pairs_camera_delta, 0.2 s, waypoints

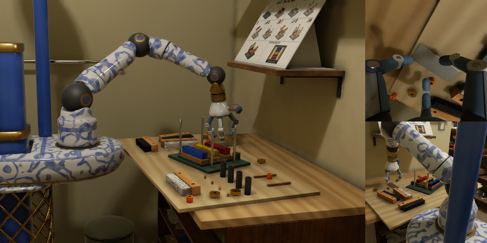R 163 61 1739, 13 96 25, -91 21 -34, 56, tips 0 -36 139, 31 18 139, -31 18 139. Base. Camera 445, 3 -98 -20

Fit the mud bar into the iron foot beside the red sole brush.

position x=+2 y=+11 z=+3 rotation rx=+0.5 ry=+2.7 rz=+0.3 grip=+1 thumb thumb_x=+0 thumb_y=+0 thumb_z=+0 index index_x=+1 index_y=+1 index_z=+0 middle middle_x=-1 middle_y=+1 middle_z=+0
